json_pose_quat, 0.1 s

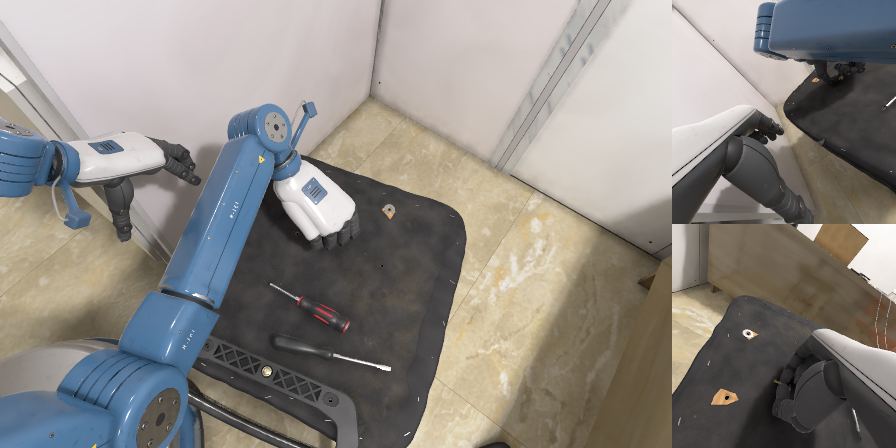R 749 -230 544, 8 -1 -100, -4 -100 1, 0, tips 24 53 155, 27 76 157, 9 62 105, -14 57 94, -30 55 84. L 543 26 640, 0 0 -100, -100 0 0, 136, tips 21 16 175, 30 -149 177, 6 -149 178, -18 -150 173, -40 -147 146. Camera 420 -472 1306, 39 28 -88, 61 -79 3
{"right": {"position": [0.749, -0.230, 0.544], "rotation": [0.005, 0.999, -0.021, 0.043], "gripper": 0.000, "thumb": [0.024, 0.053, 0.155], "index": [0.027, 0.076, 0.157], "middle": [0.009, 0.062, 0.105], "ring": [-0.014, 0.057, 0.094], "little": [-0.030, 0.055, 0.084]}, "left": {"position": [0.543, 0.026, 0.640], "rotation": [0.001, 0.707, -0.707, -0.001], "gripper": 0.136, "thumb": [0.021, 0.016, 0.175], "index": [0.030, -0.149, 0.177], "middle": [0.006, -0.149, 0.178], "ring": [-0.018, -0.150, 0.173], "little": [-0.040, -0.147, 0.146]}}

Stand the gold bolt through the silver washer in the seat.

{"right": {"position": [0.749, -0.230, 0.546], "rotation": [0.005, 0.999, -0.020, 0.043], "thumb": [0.024, 0.057, 0.155], "index": [0.027, 0.074, 0.157], "ring": [-0.014, 0.058, 0.093]}}
